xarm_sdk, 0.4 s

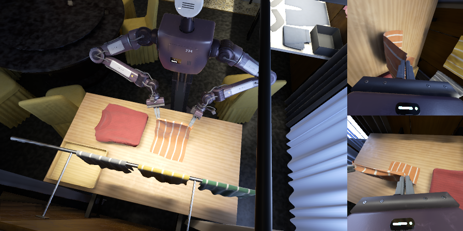R 374 -91 1077, 62 29 -73, 31 -94 -11, 3. L 376 129 1063, 61 -30 -73, 76 0 64, 2. Base. Camera 942 78 2265, -45 -5 -89, -20 98 4
right.set_servo_cartesian([373.6, -90.8, 1077.3, -171.4, -42.3, 12.5])
right.set_gripper_position(24)
left.set_servo_cartesian([375.9, 129.2, 1063.5, 138.6, 13.1, 78.5])
left.set_gripper_position(15)
base.move(0.0, 0.0, 0.0)

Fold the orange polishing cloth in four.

right.set_servo_cartesian([342.6, -90.9, 1047.6, -168.3, -37.8, 11.5])
right.set_gripper_position(44)
left.set_servo_cartesian([344.8, 129.7, 1033.9, 143.2, 15.0, 78.7])
left.set_gripper_position(2)
base.move(-0.1, 0.1, 0.0)
